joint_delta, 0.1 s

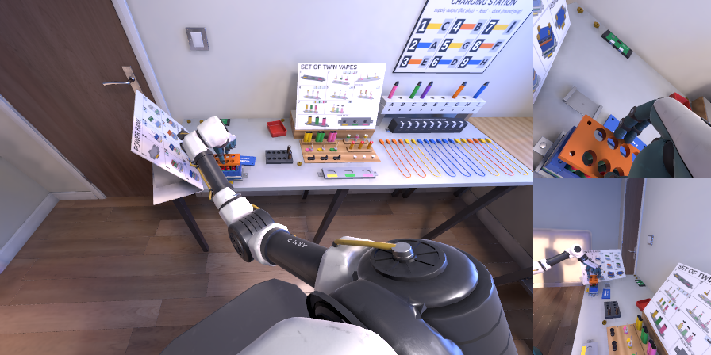R joints 43 -9 69 -28 -79 32, 648 -212 115, 1 -2 -100, 86 -50 2, 41, tips 14 20 124, 23 74 125, 6 77 126, -10 43 57, -22 42 52. Torso joints 348. Base. Head -32 47. Camera 77 -45 646, 55 -36 -75, -53 -85 2

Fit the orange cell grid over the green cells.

R498501497501504502485t502517496i499493499m500491498r500500500l500500500 B500500500 E500500
